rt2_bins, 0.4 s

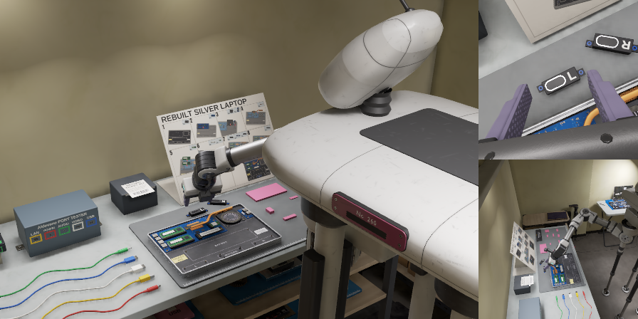R 876 -62 65, 55 -17 -82, -30 -96 0, 64. Base. Camera -446 740 962, 73 -53 -44, -59 -81 0

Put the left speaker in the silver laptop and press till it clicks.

0 139 126 120 128 127 173 107 128 128 128
